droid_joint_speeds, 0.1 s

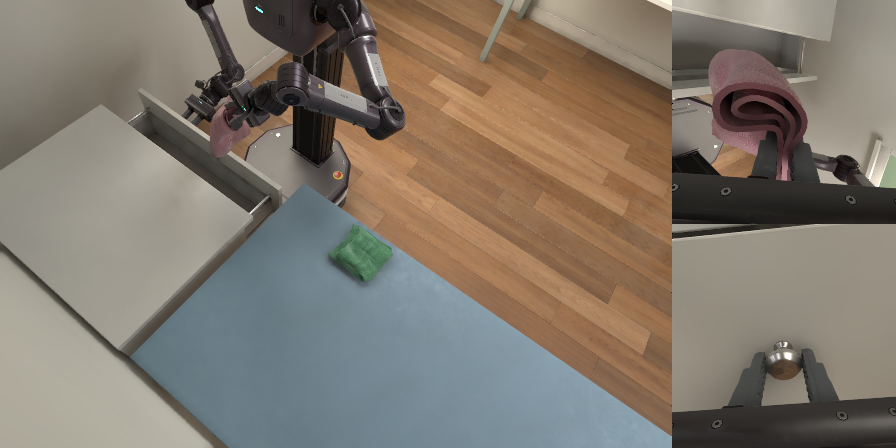R joints -4 42 -78 83 70 -6 48, 381 -235 670, 97 0 -26, 0 -100 0, 34. L joints 47 55 -27 117 -84 20 145, 423 106 1037, 0 -74 -67, 0 -67 74, 10. Torso joints 700. Base. Camera 979 786 1940, -44 -23 -87, -60 79 9

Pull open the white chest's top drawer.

[-0.12, 0.01, -0.03, 0.03, 0.12, 0.07, -0.03, 0.79, 0.00, 0.00, 0.00, 0.00, 0.00, 0.00, 0.00, 0.95, 0.000, 0.000, 0.000, 0.00]
